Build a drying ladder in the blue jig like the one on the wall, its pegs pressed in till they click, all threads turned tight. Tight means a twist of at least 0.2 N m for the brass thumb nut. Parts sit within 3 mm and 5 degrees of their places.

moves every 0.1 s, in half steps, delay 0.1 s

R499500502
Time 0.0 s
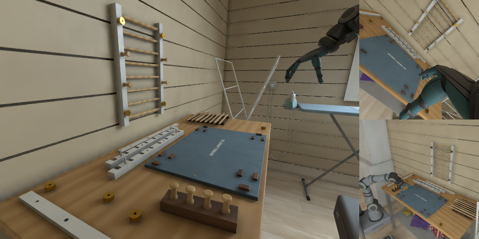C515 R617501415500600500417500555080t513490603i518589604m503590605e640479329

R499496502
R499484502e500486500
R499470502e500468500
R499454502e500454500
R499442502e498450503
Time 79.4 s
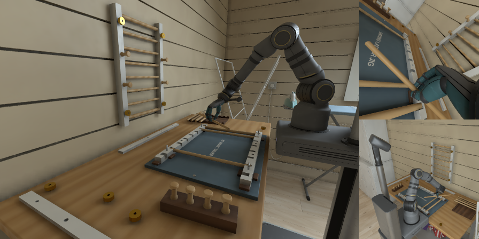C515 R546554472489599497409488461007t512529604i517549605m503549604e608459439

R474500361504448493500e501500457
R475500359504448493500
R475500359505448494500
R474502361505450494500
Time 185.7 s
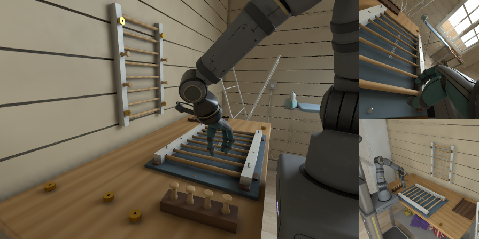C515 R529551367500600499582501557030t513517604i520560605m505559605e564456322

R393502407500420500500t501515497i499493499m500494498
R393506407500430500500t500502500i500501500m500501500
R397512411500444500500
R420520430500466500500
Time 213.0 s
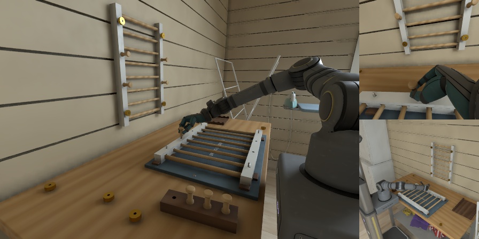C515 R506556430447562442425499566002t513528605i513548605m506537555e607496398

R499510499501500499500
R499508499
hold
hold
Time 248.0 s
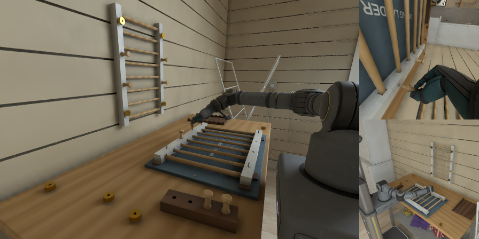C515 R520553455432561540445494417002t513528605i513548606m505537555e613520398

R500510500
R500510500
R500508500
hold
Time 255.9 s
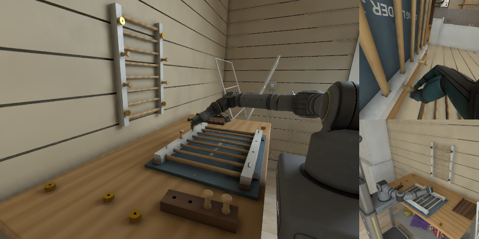C515 R520556455432561541446495416003t513527605i513547605m505538554e613521398

hold
Rt503508498i501494498
R499500499
hold
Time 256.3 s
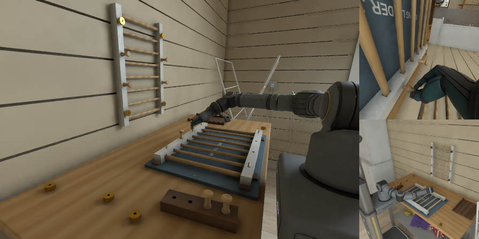C515 R520556455432561541446495416003t513527605i513547605m505538554e613521398

hold
hold
R499496499
R499494499
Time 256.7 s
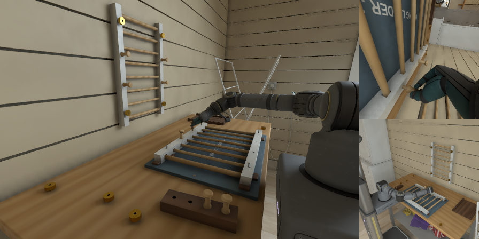C515 R520556455432561541446495416003t513527605i513547605m505538554e613521398

R499492499
R499492501
R499492501
R499492501
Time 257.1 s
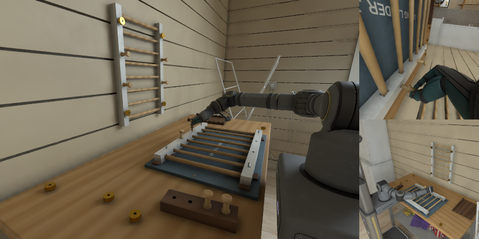C515 R520554455432561541446495416003t514527605i513548605m505538554e614521398

hold
Rt500509497
hold
R499500499
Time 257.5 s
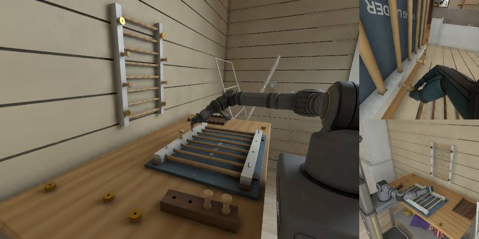C515 R520554455432561541446495416002t515528605i513548606m505538554e613520398

hold
hold
hold
R500500500504500498500
R499500499507500498500
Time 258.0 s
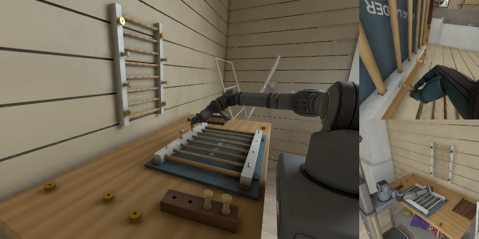C515 R520554455432561541446495416002t514528605i513548606m505538554e614520398

R499500499513500498500t499507498
R499500499514500497500
R499500499514500497500
R499500499511500497500
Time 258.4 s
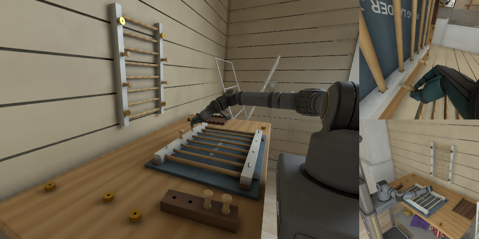C515 R520554454433558545446503416002t514528605i513548606m505538554e615520398

R500502500508500497500
R500502500504500498500
R499502499
hold
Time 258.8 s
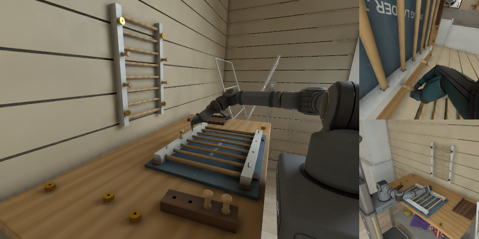C515 R520554455433557548446507416002t513528605i513548606m505538554e616519397

hold
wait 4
R500502500497500503500
R501504501493500504500
R500504503490500505500
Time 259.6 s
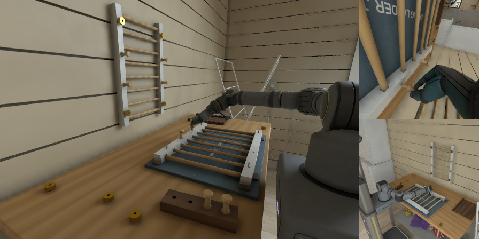C515 R520554454433557548446507416002t513528605i513548606m505538554e616519397

R500504503
hold
R500502500
hold
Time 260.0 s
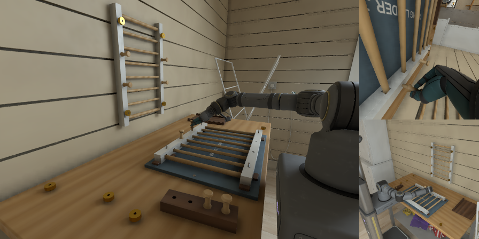C515 R520555455432558545446502416002t513528605i513548606m505538554e615521397

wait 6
R499502499
R499504499
R499506499
R500506500
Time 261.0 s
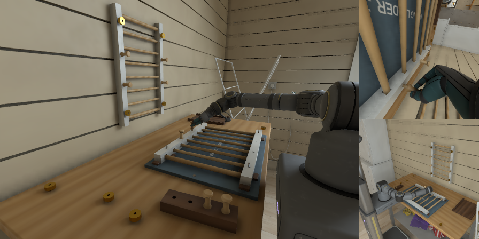C515 R520556455432558545446502416002t513528605i513548606m505538554e615521397

R500506500
hold
hold
hold
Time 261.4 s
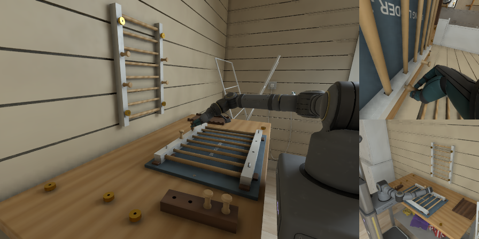C515 R520557455432558545446502416002t513528605i513548606m505538554e615521397

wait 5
R499502499
R499504499
hold
R499506501
R499506501
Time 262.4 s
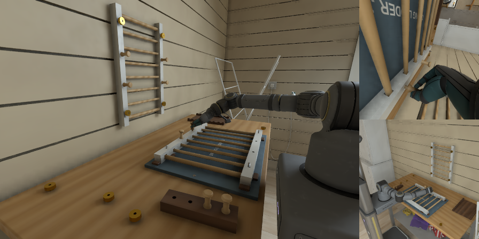C515 R520557454432557545446502416002t512529605i513548606m505538554e615521397

hold
R500498500
hold
R499498501
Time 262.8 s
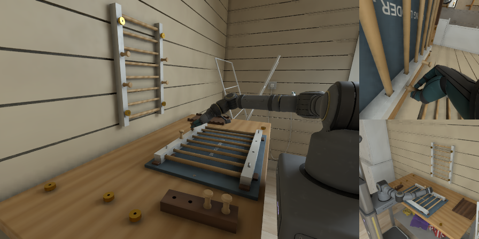C515 R520557454432557545446502416002t512529604i513548606m505538554e615522397

hold
hold
hold
hold
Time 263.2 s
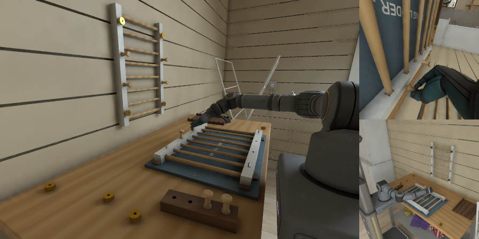C515 R520557455432558545446502416002t513528605i513548606m505538554e615521397

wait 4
R499500499
R499502499
hold
hold
hold
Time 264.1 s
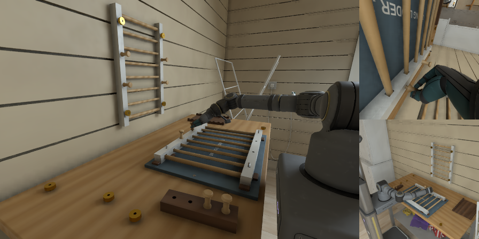C515 R520557454432558545446502416002t512528605i513548606m505538554e615522397

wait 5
Rt501505498i501495498
Rt500501500i500498500
Rt500499500i500501500
Rt500499500i500501500
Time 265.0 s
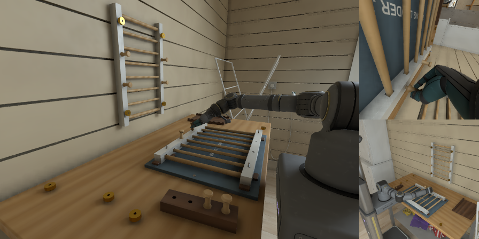C515 R520557454432558545446502416003t512528605i513549606m505538554e615522397

Rt500498500i500502500
Rt500498500i499503500
Rt500494500i499507500m500500502
Rt501494500i500508500
Rm500498504
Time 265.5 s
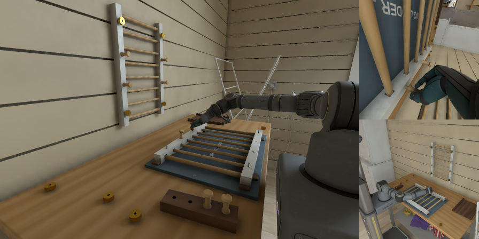C515 R520558454432558545446502416008t512525605i513553606m505538554e615522397

Rm500499503
Rm500500502
Rm500500505
Rm500500502
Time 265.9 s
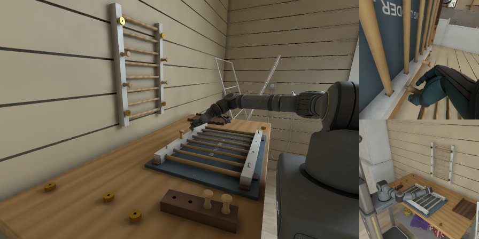C515 R520558454432558545446502416015t513520605i513559606m505537559e615522397

Ri500500499m500500502
Rm500500502
Rm500500502
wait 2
Rt500496500i499504500
Rt500490500i499509500
Ri500509500
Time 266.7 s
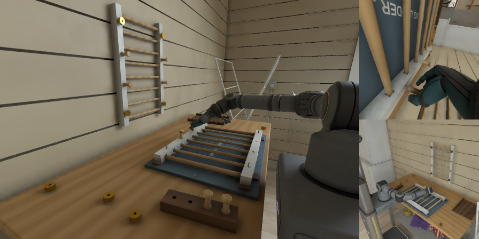C515 R520558454432558545446502416018t513518605i513561605m505536562e615522397

hold
hold
hold
hold
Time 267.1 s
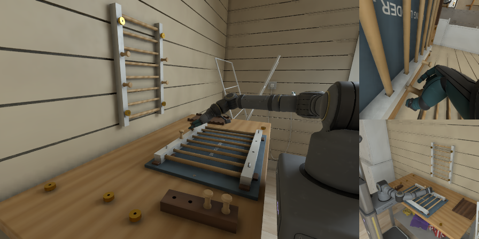C515 R520558454432558545446502416030t513510605i513569605m505537562e615522397

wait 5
R500500500
R503496497
R508494494
R514488491
R517486488
R518484487
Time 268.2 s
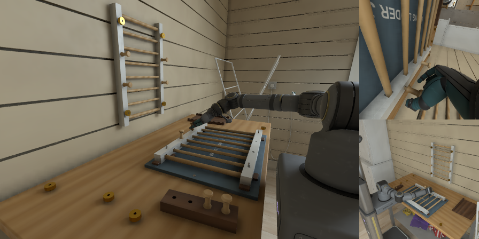C515 R521557454432558545446502416030t513510605i513569605m505537562e617521397

R519482485
R522480485
R521480484
R515486490
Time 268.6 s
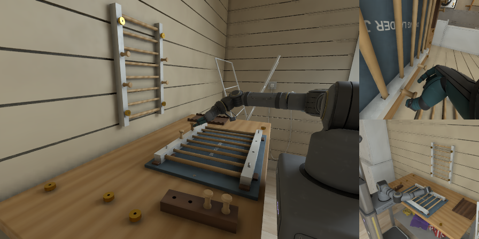C515 R525553451432557546446502416030t513510605i513569605m505537562e622519395

hold
hold
R497500500
hold
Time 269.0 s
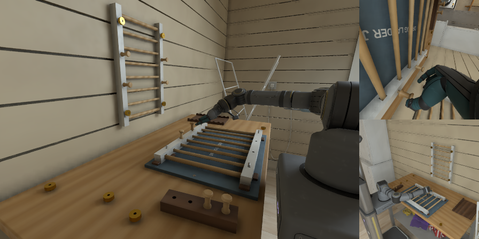C515 R527552450432558545446502416030t513510605i513569605m505537562e624518393

hold
Rt500497500i501504501m500500504
Rt500491501i503511501m499505521
Rt500484500i505514501m499521537
Rt500483498i505513499m501548536
Rt500488498i502510498m501549522
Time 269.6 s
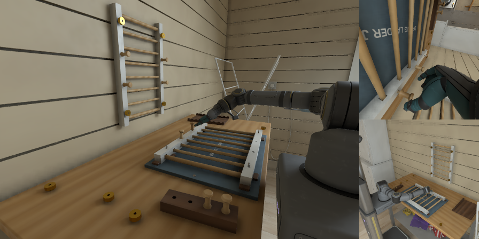C515 R527552450432558545446502416045t512502606i516579606m504540583e624518394

Ri502505498m500531505
Rm500514500
hold
hold
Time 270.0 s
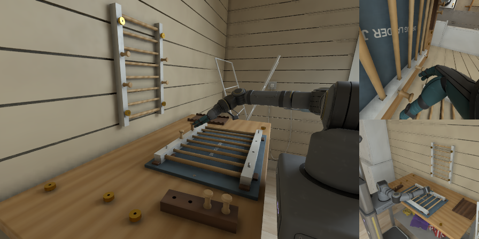C515 R527552450432558545446502416080t512490603i519588604m505586605e624518394

R496484502t500503501i500493501m500496500
R493472504499502499500t500508501i500487501m500489500
R489470506491512489500t500511501i500485501m500489500
R486478506482526478500t500513500i500487500m500488500
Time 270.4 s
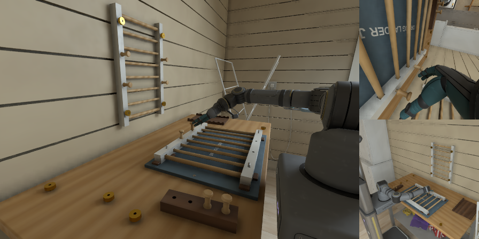C515 R527549450432558545445502416078t512493604i520582605m505585605e623517394

R482484508468542464500t500511500i500487500m500488500
R479486510458556457500t500511500i500488500m500488500
R476488513446564455500t500512500i500495500m500488500
R476492516442566459500t500511500i500495500m500495500
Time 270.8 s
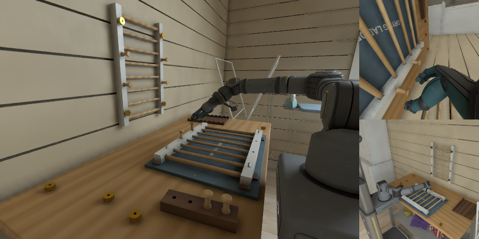C515 R525547452456577546428500431048t512507605i520565605m505570606e618503396

R475494518437566465500t500503500m500495500
R478498518436564472500t500503500m500497500
R481500518441558480500
R486506515453546489500t501507499i500497500m500496499
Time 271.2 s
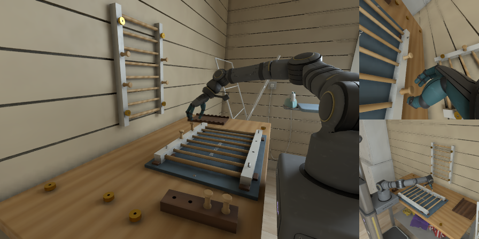C515 R522546454492597522406500466033t512515605i520561605m505562606e601492398

R489514512470528494500t500501500i501500500m500499500
R490520507486514498500t500501500
R493516504t500499500m500501500
Ri500501500
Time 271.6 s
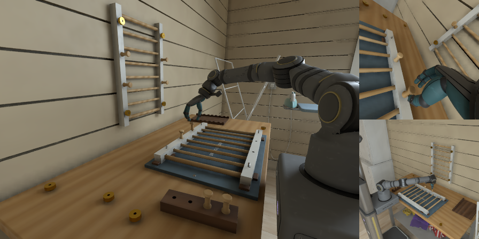C515 R519548455500600500401500487028t513519604i520560605m505560605e592495400

hold
hold
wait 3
R499510499
R497522497
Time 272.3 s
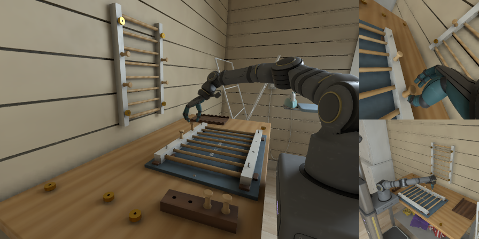C515 R519550456500600500401500488029t513518604i520561605m505560605e592496400

R496530499e500518506
R497530500e500518506
R500524500e500516506
R500518500e500508503
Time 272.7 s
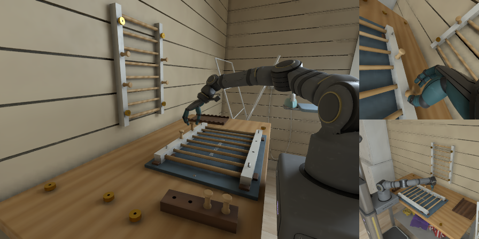C515 R519554455500600500401500488029t513518604i520561605m505560605e592498400

Re500506503
hold
hold
hold
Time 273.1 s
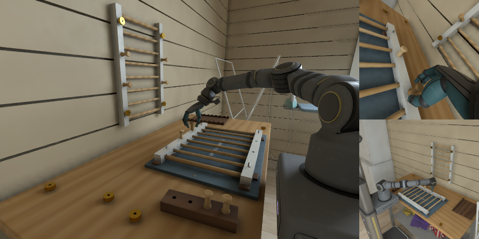C515 R519557455500600500401500488029t513518604i520561605m505560605e592500401

Rt500502500i500497500m500498500
Rt500505500i500495500m500495500
hold
Rt500504500i500495500m500495500
Rt500504500i500495500m500495500
